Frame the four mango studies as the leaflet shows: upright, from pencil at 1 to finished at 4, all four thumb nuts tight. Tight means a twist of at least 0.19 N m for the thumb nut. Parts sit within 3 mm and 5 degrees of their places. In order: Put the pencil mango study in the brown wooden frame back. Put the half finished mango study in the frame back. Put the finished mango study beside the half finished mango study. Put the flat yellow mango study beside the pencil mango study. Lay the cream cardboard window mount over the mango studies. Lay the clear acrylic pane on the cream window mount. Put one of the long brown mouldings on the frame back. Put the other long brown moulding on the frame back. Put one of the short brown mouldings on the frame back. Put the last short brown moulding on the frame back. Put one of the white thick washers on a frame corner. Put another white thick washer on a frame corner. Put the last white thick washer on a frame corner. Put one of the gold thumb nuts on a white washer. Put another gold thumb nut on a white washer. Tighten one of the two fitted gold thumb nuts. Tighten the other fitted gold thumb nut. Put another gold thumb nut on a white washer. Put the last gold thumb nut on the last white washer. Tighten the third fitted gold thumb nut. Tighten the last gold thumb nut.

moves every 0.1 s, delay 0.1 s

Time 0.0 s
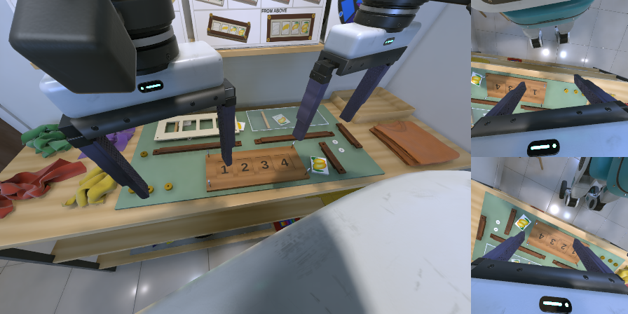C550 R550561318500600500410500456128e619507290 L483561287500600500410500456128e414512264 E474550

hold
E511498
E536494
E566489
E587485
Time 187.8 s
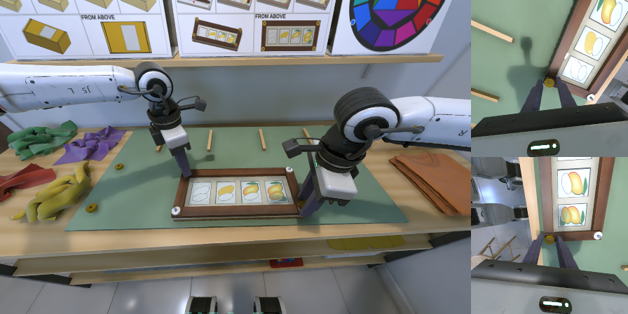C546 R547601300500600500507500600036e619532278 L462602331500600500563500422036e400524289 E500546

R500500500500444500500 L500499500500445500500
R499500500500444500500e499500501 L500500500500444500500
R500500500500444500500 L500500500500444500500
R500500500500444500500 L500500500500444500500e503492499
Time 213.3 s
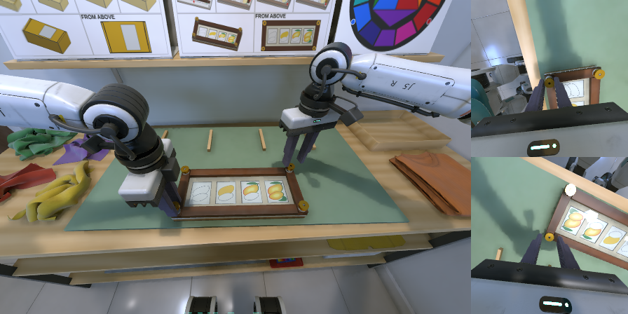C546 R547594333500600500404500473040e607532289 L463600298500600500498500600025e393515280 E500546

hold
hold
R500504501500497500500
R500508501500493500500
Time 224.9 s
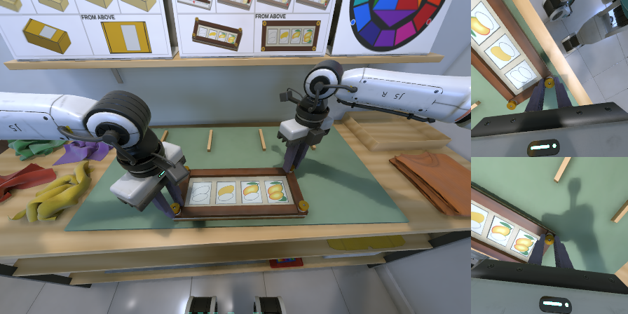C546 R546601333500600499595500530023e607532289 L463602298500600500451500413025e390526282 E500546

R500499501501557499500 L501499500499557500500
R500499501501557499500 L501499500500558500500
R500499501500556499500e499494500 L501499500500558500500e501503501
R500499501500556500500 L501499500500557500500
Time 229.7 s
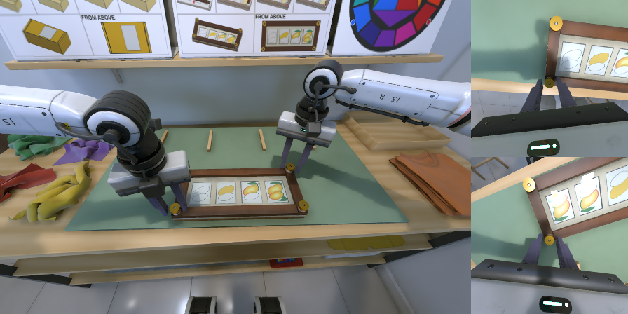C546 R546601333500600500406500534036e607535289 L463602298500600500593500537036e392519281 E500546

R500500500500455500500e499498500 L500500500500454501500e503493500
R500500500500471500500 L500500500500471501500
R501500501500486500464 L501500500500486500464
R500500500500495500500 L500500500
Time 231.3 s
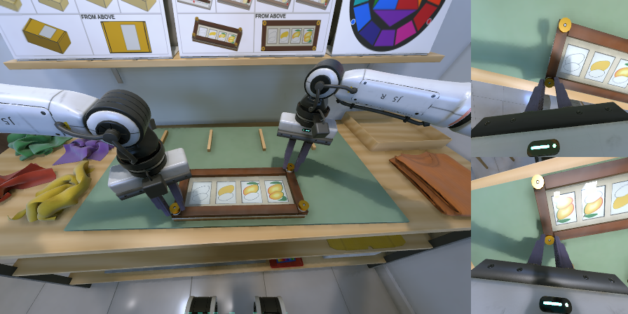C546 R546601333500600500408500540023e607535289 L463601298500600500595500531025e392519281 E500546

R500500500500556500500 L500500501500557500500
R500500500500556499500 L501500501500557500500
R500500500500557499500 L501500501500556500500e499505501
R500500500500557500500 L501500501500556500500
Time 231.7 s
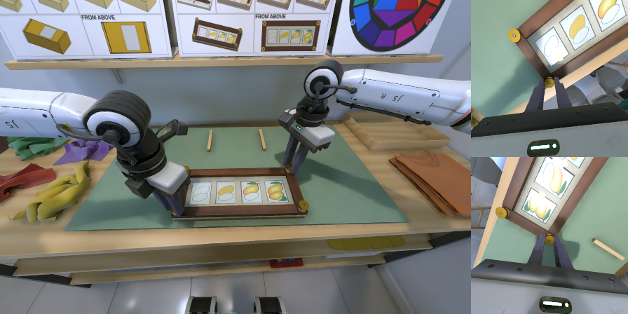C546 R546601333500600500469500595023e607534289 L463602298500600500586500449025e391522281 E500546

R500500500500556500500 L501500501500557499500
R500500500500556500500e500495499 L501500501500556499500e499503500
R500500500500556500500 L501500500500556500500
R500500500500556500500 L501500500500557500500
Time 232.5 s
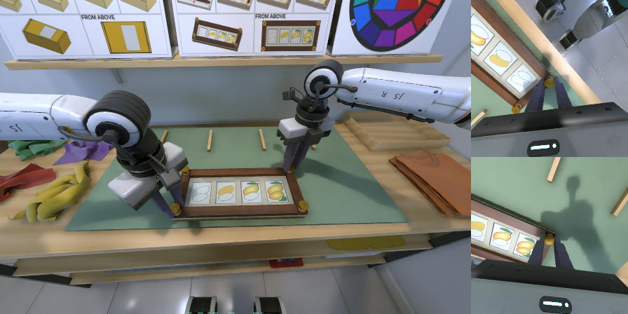C546 R546601333500600499598500519023e607532289 L463602298500600500439500421025e390526282 E500546

R500500499500556499500e499494499 L501499500500557500500e500503501
R500500499500556499500 L501499499500556500500
R500500500500556499500 L501499499499556500500
R500500500500557499500 L501499499499557500500e500502501
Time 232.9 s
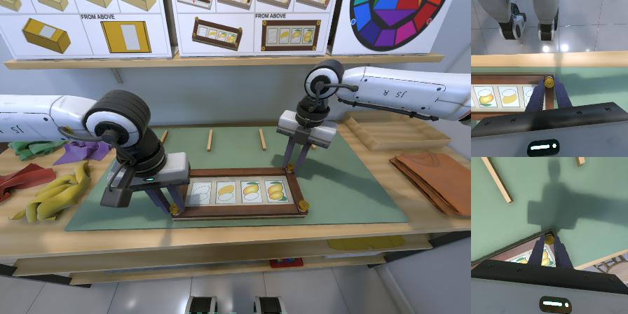C546 R546601333500600500579500439023e607530288 L463602298500600500400500493025e390528282 E500546

R500500500500557499500 L501499499500557500500
R500499500500556500500 L501499499500556500500
R500499500500556500500 L500499500500556500500e500503500
R500499500500556500500e498493500 L500499500500556500500
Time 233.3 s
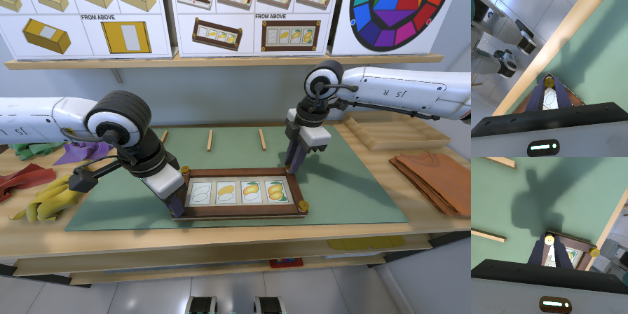C546 R547601333500600500507500400023e607529288 L463602298500600500429500570025e390530282 E500546

R499499500500544500500 L500499500500544500500
R499499500500522500500 L500499500500522500500
hold
hold
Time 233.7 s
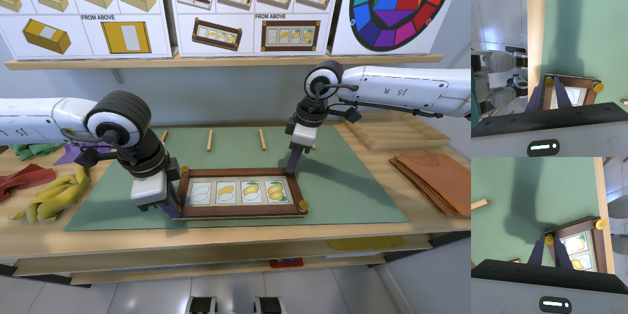C546 R546602333500600500457500410023e606528288 L463602298500600500472500596025e390530283 E500546

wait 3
L500498500
hold
hold
R500499500500499500514 L500498500500500500515
R500499500500499500513 L500498500500500500511
hold
hold
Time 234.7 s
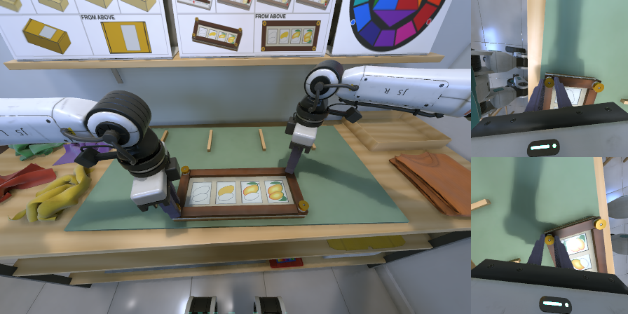C546 R546601333500600500458500409033e606528288 L463602298500600500472500596025e390530282 E500546

hold
R500501500
R500501500500488500500 L500501500500487500500
R500500500500466500500 L500500500500465500500
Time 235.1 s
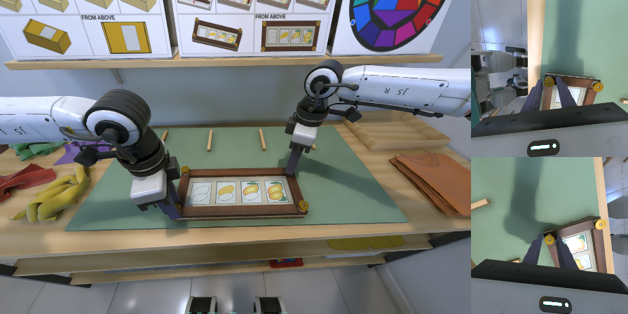C546 R546601333500600500458500409036e606528288 L463601298500600500472500596036e390530283 E500546

R500500500500450500500 L500500500500450500500e499496499
R500500500500445500500 L500500500500446500500
R500500500500445500500 L500500499500445500500
R500500500500445500500 L500500500500445500500e499495499
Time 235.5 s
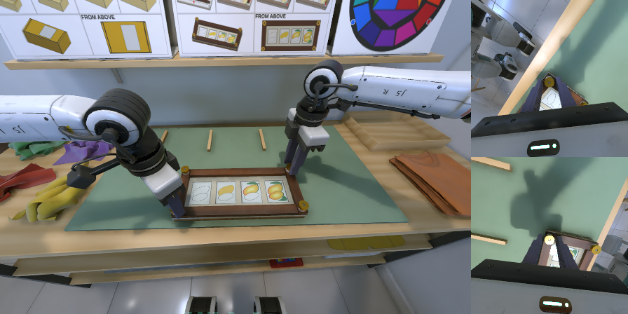C546 R546601333500600500521500402036e606529288 L463601298500600500420500560036e390529282 E500546

R500500500500445500500 L500500500500445500500
R500500500500445500500 L500500500500445500500
R500500500500445500500e501500500 L500500500500445499500e500496498
R500500500500445500500 L500500500500445499500
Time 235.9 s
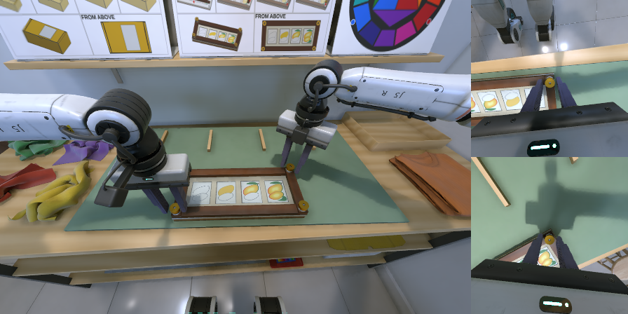C546 R546601333500600500586499449036e606531289 L463601298499600500402500481036e390528282 E500546

R500499500500444501500 L500500500500445500500
R500500500500444501500 L500500500500444500500e500495499
R500501500500445500500 L500500500500444500500
R500500500500445500500 L500500500500445500500
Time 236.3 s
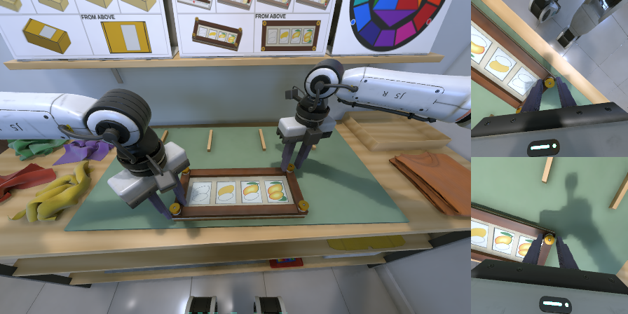C546 R546601333500600500595500530036e607532288 L463601298500600500448500415036e391525282 E500546

R500499500500445500500 L500500500500445500500e500494499
R500500500500445500500 L500500500500445500500
R500500500500445500500e500500500 L500500500500445500500
R500500500499445500500 L500500500500445500500
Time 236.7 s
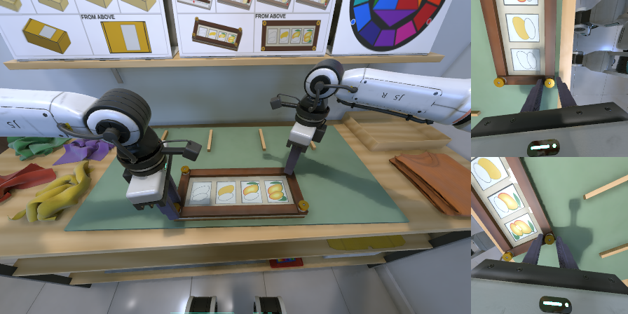C546 R546601333500600500542500591036e607533289 L463601298500600500528500404036e391523282 E500546

R500500500499445500500 L500500500501445500500e499494498
R500500500500445500500 L500500500501445500500
R500500500500445500500 L500500500500445500500
R500500500500445500500 L500500500500445500500e501493499
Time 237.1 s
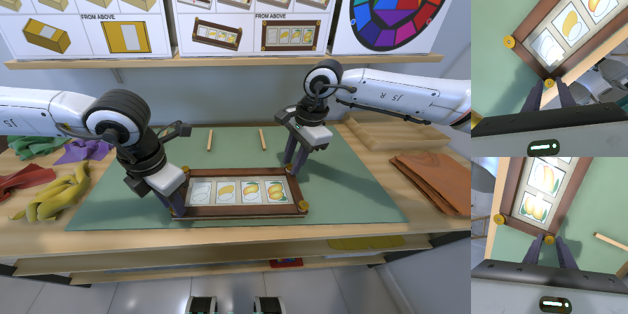C546 R546601333500600500462500593036e607534289 L463601298500600500589500455036e391521281 E500546

R500500500500445500500 L500500500500445500500
R500500500500444500500 L500499500500444500500
R500501500500444500500e500499500 L500500500500444500500e501493498
R500500500499445500500 L500500500500445500500
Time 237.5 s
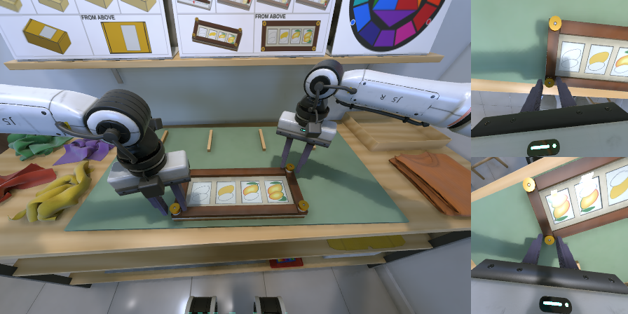C546 R546601333500600500406500534036e607536289 L463601298500600500593500536036e392519281 E500546

R500499500500455500500 L500500500500455500500
R500500500500471500500 L500500500500471500500
R500501500500486500464 L500500500500486500464
R500500500500495500500 L500500500500495500500
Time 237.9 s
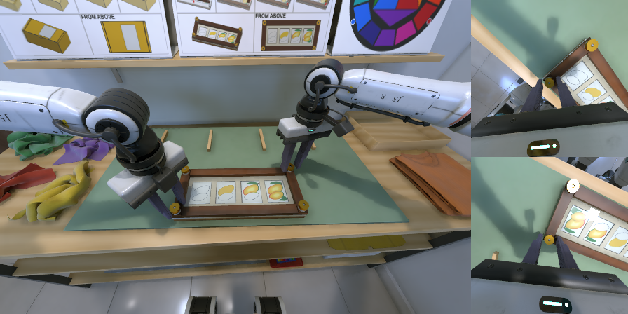C546 R546601333500600500405500470036e607535289 L463601298500600500552500585036e392517280 E500546

hold
hold
hold
L501500500
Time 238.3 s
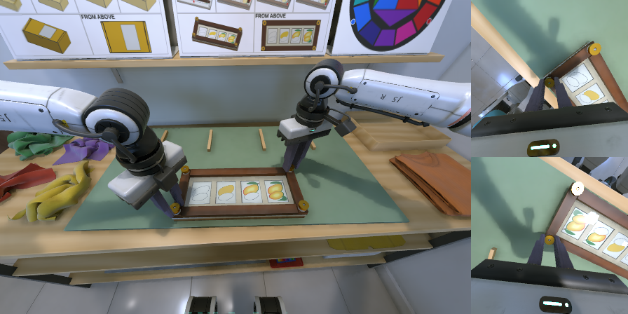C546 R546601333500600500406500466023e607535289 L463601298500600500548500588025e392517280 E500546

R500500500500513500500 L501500500500513500500
R500500500500535500500 L501500500500535500500e500502501
R500500500500550500500 L501500500500551500500
R500500500500555500500 L501500500500556500500
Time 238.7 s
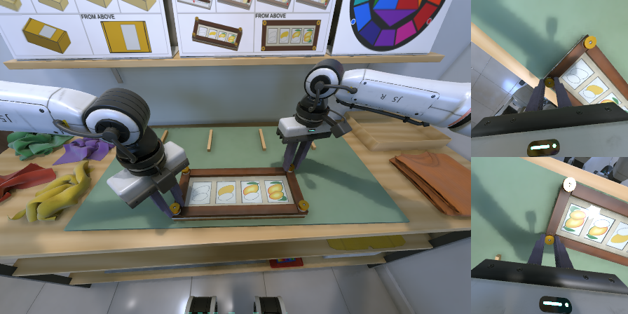C546 R546601333500600500401500489023e607535289 L463601298500600500567500574025e392517281 E500546

R500500500500556500500e500496500 L501500500500556500500e498505501
R500500500500557500500 L501500500500557500500
R500500500500557500500 L501500500500557500500
R500500500500556500500 L501500500500556500500e499505501
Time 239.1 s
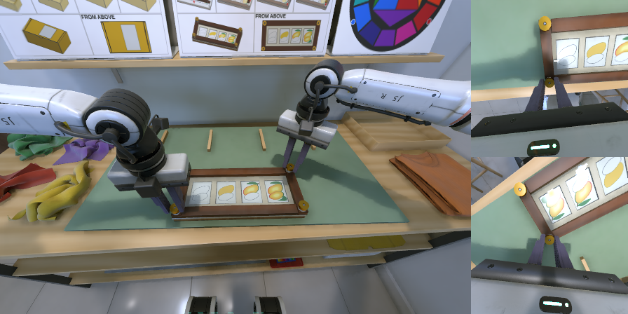C546 R546601333500600500425500567023e607534289 L463601298500600500600500499025e392520281 E500546

R500500500500556500500 L501500500500556500500
R500500500500556500500 L501500500500557500500
R500500500500556500500e499495500 L501500500500557500500e499504501
R500500500500557499500 L501500500500557500500
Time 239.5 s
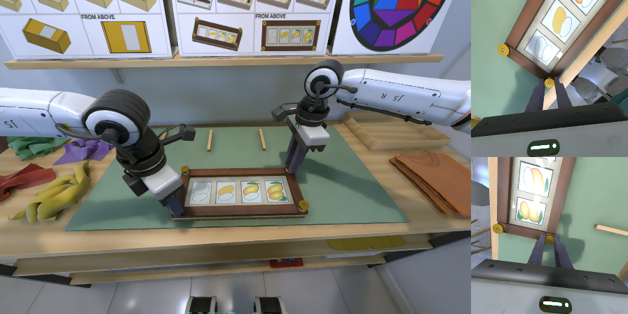C546 R546601333500600500500500600023e607534289 L463601298500600500566500425025e391523281 E500546

R500500500500557499500 L501500500500557500500
R500500500500556500500 L501500500500556500500e498504500
R500500500500556500500 L501499500500556500500
R500500500500556500500 L501499500500557500500
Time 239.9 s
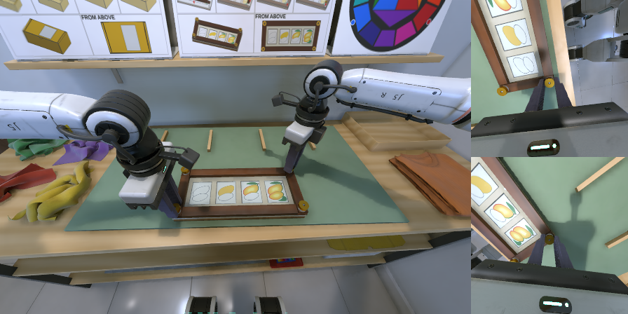C546 R546601333500600500575500566023e607533289 L463601298500600500487500401025e391525282 E500546

R500500500500556500500e500494499 L501499500500557500500e500503501
R500500499500556500500 L501499500499557500500
R500500499500556499500 L501499500499556500500
R500500499500556499500 L501499500500556500500e501503501
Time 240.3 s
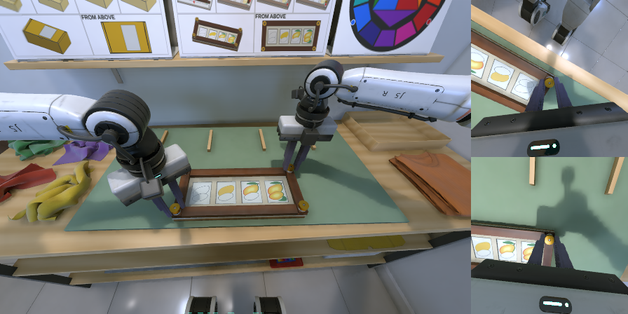C546 R546601333500600500599500488023e607531288 L463602298500600500417500444025e390527282 E500546

R500500500500556499500 L501499500500557500500
R500500500500557500500 L501499500500557500500
R500499500500557500500 L501499500500556500500e500503501
R500499500500556500500 L501499500500556500500
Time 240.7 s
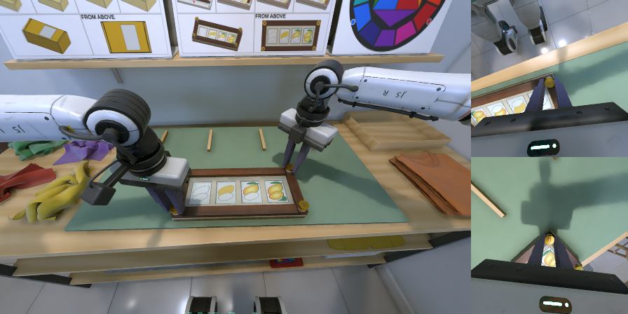C546 R546601333500600500557500418023e607530288 L463601298500600500403500525025e390529282 E500546

R500499500500556500500e498493500 L501499500500557500500
R500499500500556499500 L501499500500557500500
R500499500500544499500 L501499500500544500500e499501500
R500499500500521500500 L501499500500521499500
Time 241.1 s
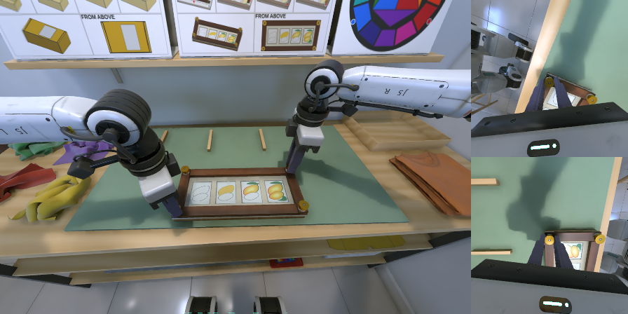C546 R546601333500600500476500403023e606528288 L463601298500600500454500589025e390530283 E500546

L501499500500506499500
R500499500500501500500
hold
hold
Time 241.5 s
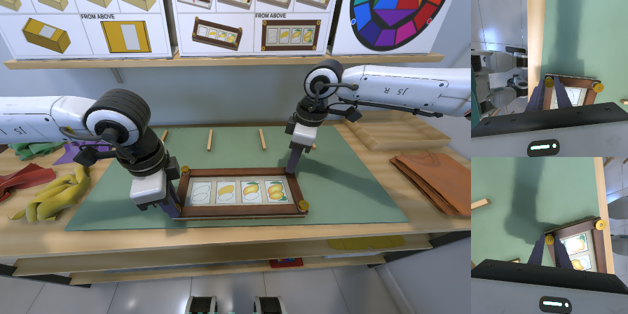C546 R546601333500600500458500409023e606527288 L463601298500600500472500596025e390530282 E500546

R500499500500500500515 L501499500500499500515
R500499500500500500513 L501499500500499500511
hold
hold
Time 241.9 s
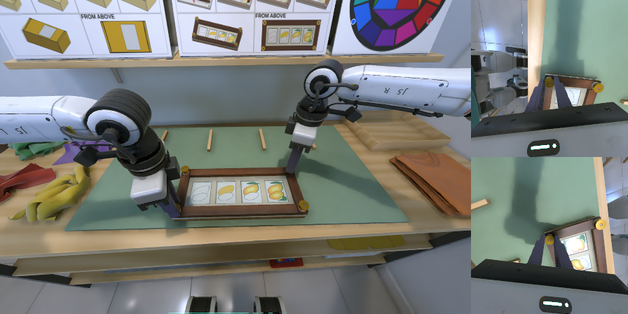C546 R546601333500600500458500409023e606527288 L463601298500600500472500596027e390530283 E500546

hold
hold
R500501500500487500500 L499500500500488500500
R500501500500465500500 L499500500500466500500
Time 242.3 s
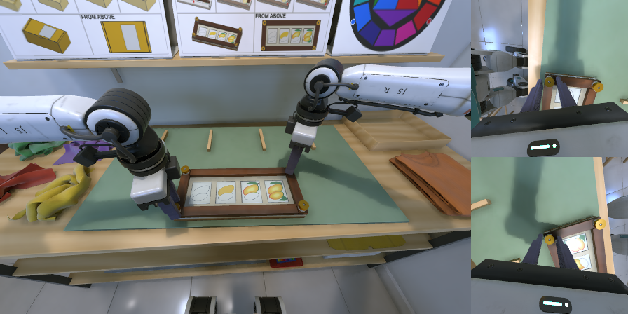C546 R546601333500600500460500408036e606527288 L464601298500600500470500595036e390530283 E500546

R500500499500450500500 L500500500500450500500e499496499
R500500500500445500500 L500500500500444500500
R500500500500444500500 L500500500500444500500
R500500500500444500500 L500500500500444500500e499495499
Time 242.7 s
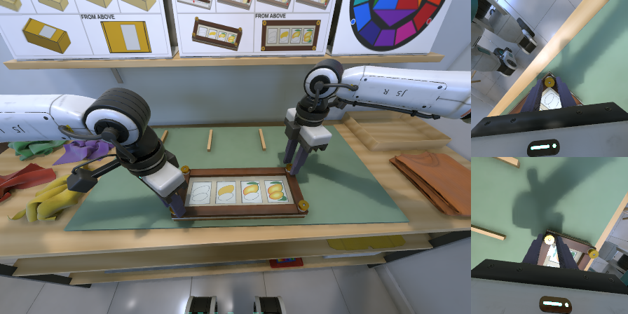C546 R546601333500600500532500405036e606529288 L463601298500600500414500550036e390529282 E500546

R500500500500444500500 L500500500500444500500
R500500500500444500500 L500500500500444500500
R500500500500444500500e500501500 L500500500500445500500e500495499
R500500500499444500500 L500500500500445500500
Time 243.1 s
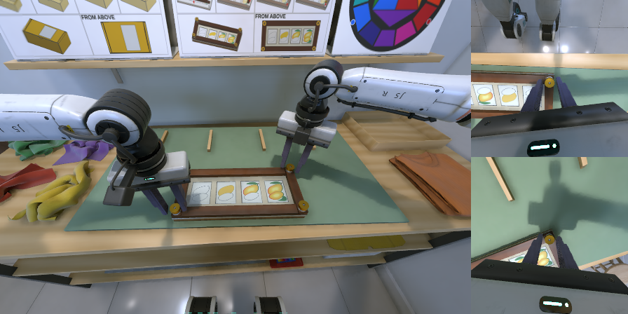C546 R546601333500600500592500461036e607531289 L463601298500600500405500469036e390528282 E500546

R500500500499445500500 L500500500500444500500
R500500500500445500500 L500500500500444499500e500495498
R500500500500444501500 L500500500500444499500
R500500500500444501500 L500500500500444500500
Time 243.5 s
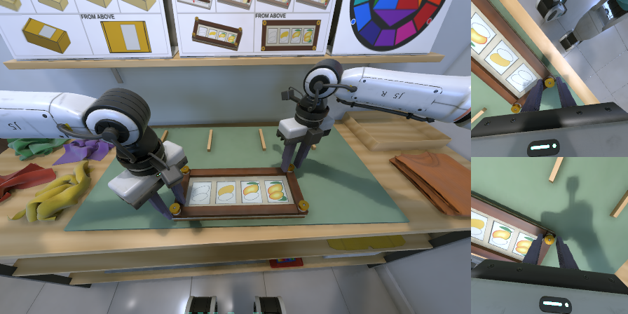C546 R546601333501600500591500542036e607532289 L463601298500600500459500409036e391525282 E500546

R500500500500444500500e500500500 L500500500500444500500e502495500
R500500500500444500500 L500500500500445500500
R500500500500444500500 L500500500500445500500
R500501500500445500500 L500500500500444500500e502494499
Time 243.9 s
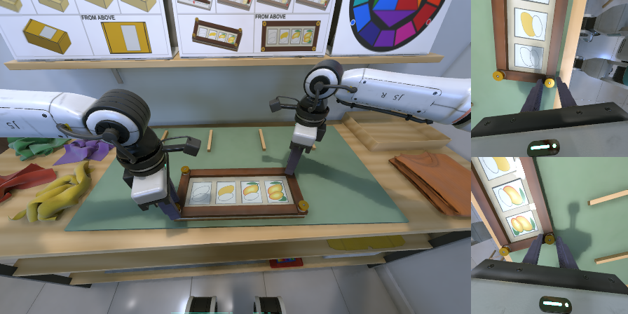C546 R546601333500600500529500596036e607533289 L463602298500600500540500408036e391524282 E500546

R500500500500445500500 L500500500500444500500
R500500500499444500500 L500499500500444500500
R500500500499444500500e500500500 L500500500500444500500e502494499
R500500500500444500500 L500500500500445500500
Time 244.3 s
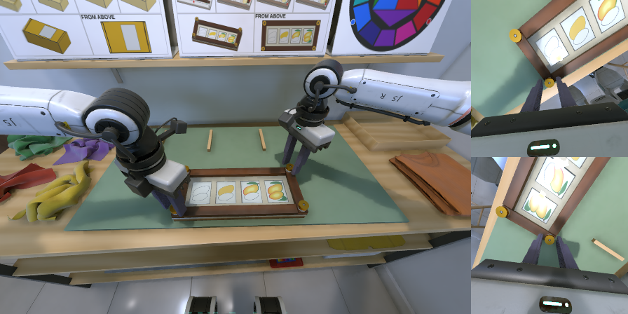C546 R546601333500600500449501586036e607534289 L463601298500600500595500469036e391522281 E500546

R500499500500454500500 L500500500500454500500
R500500500500471500500 L500500500500470500500
R500500500500486500464 L500500500500486500464
R500500500500495500500 L500500500500495500500
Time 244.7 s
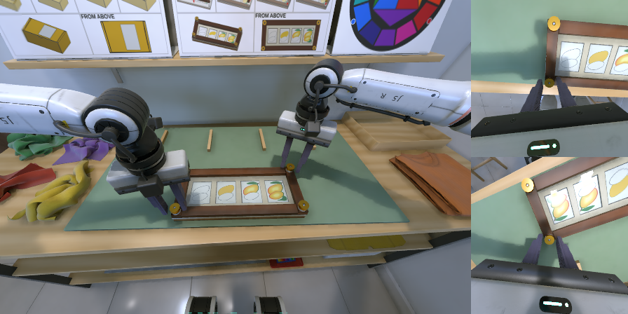C546 R546601333500600500410500544036e607535289 L463601298500600500596500526036e391520281 E500546

L500500500
hold
hold
hold
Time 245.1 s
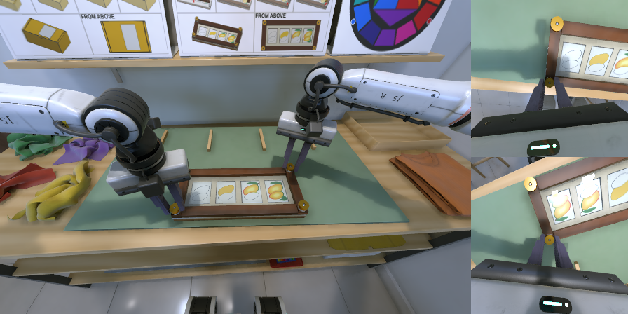C546 R546601333500600500409500542023e607535289 L463601298500600500596500529025e391520281 E500546

R500500500500512500500 L501500500500511500500
R500500500500534500500 L501500500500530500500e501500501
R500500500500550500500 L501500500500543500500
R500500500500555500500 L500500500500546500500
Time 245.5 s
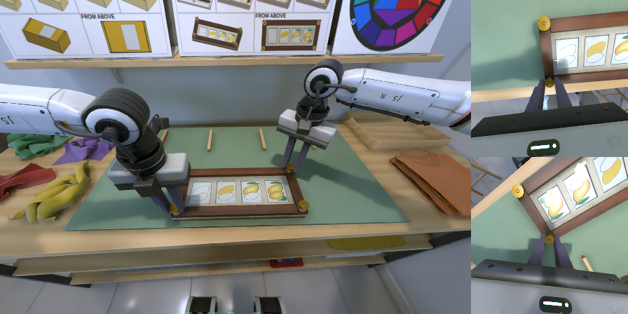C546 R546601333500600500428500569023e607535289 L463601298500600500600500500025e392520281 E500546

R500500500500555500500e501496499 L500500500500547500500
R500500500500555500500 L500500500500547500500
R500500500500555500500 L501500500500547500500
R500500500500555500500 L501500500500547500500e501502501
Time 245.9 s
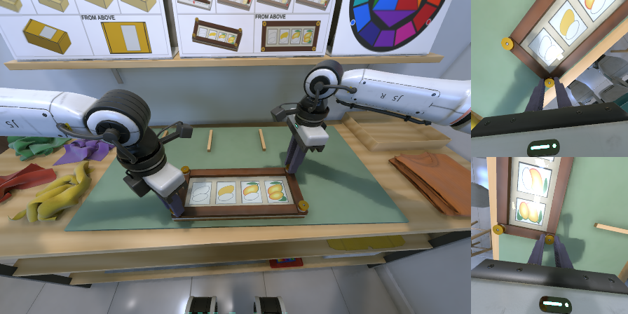C546 R546601333500600500502500600023e607534289 L463602298500600500576500436025e391522281 E500546

R500500500500555499500 L501500500500547500500
R500500500500555499500e499495500 L501500500500547500500
R500500500500555500500 L500500500500547499500
R500500500501555500500 L501500500500547499500
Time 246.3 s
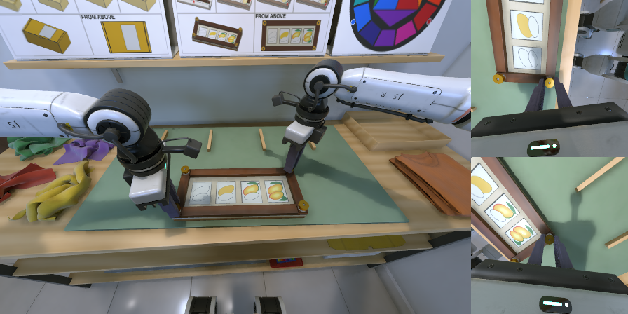C546 R546601333500600499575500566023e607533289 L463601298500600500516500401025e391524282 E500546

R500500500500555499500 L501500500500546500500e500503501
R500500499500555500500 L501499500500547500500
R500500499500555500500e500494499 L501499500500547500500
R500500499500555500500 L501499500500547500500
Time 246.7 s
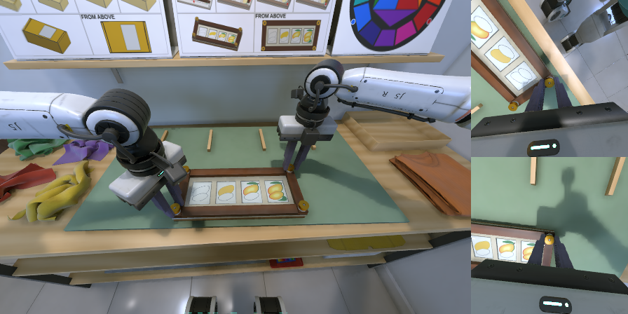C546 R546601333500600500599500490023e607532288 L463601298500600500449500414025e391525282 E500546

R500500499500552499500 L501499500500545500500e501501501
R500500500500546499500 L501499500500543500500
R500500500500539500500 L500499500500539500500
R500500500500534500500 L500499501500534500500
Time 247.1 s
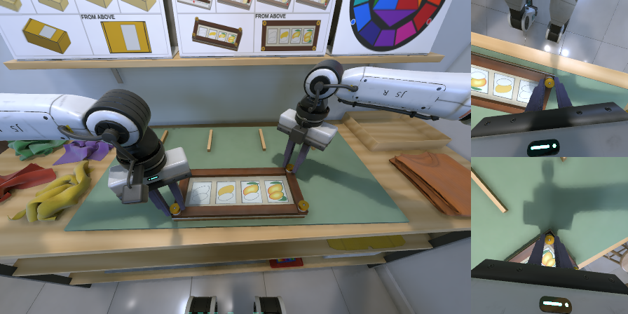C546 R546601333500600500567500426023e607530288 L463601298500600500407500463025e390527282 E500546

R500500500500528500500 L500500501500528500500
R500500500500523500500 L501500500500522500500
R500500500500518500500 L501500500500516500500e500498500
R500500500500513500500 L501500500500512500500
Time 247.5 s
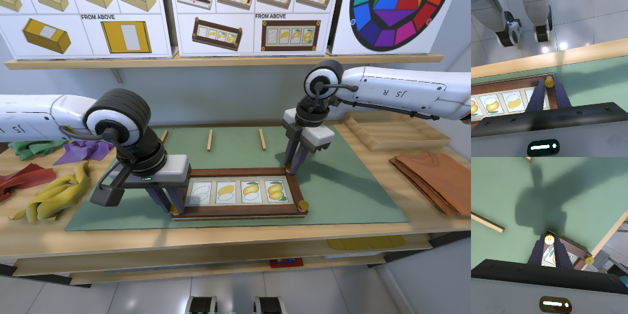C546 R546601333500600500535500406023e607530288 L463601298500600500400500500023e390528282 E500546

R500500500500508500500 L501500500500508500500
hold
hold
hold
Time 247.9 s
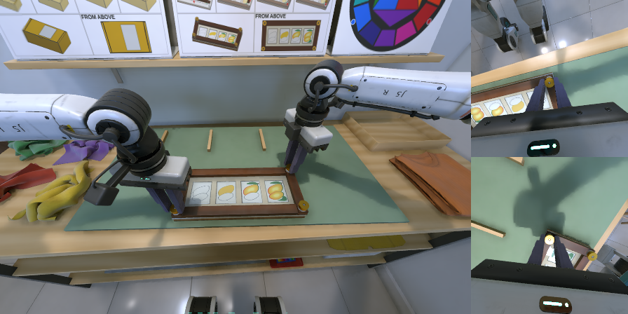C546 R546601333500600500527500404023e607529288 L463601298500600500400500509023e390528282 E500546

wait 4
L501500500500514499500
L501500500500527499500
L500500500500527500500
L500500500500521500500
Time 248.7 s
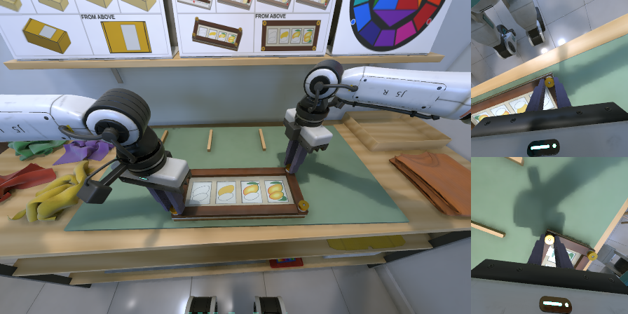C546 R546601333500600500527500404023e607529288 L463601298500600500404500528023e390529282 E500546

L500500499500516500500
L500500499500511500500
L500500500500506500500
hold
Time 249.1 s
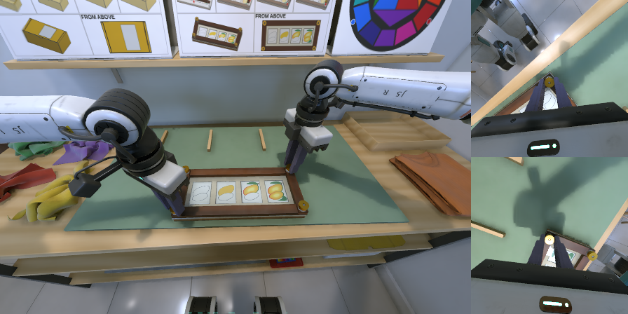C546 R546601333500600500527500404023e607529288 L463601298500600500413500549025e390529282 E500546

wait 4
L501501500
hold
hold
R501501500500501500516 L501501500500501500515
hold
hold
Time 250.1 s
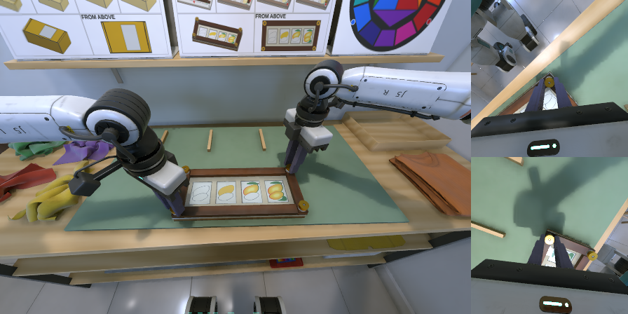C546 R546601333500600500527500404023e607529288 L463601298500600500414500551028e390530282 E500546

hold
R500500500
hold
R499497500 L499497500
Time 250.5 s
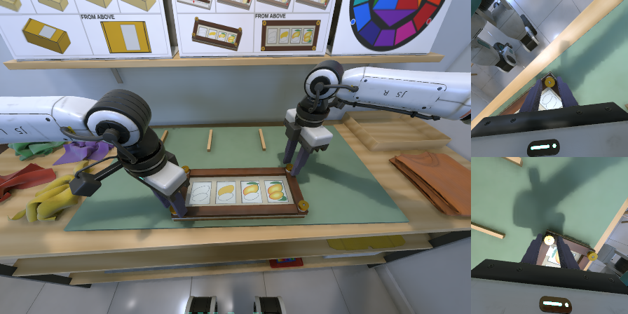C546 R547601333500600500526500403039e607529288 L464602298500600500414500551040e390530283 E500546

R500493500 L500493500
R501487499 L499487499e499490497
R502481498 L498481498
R507478493500500500521 L493477492500500500520
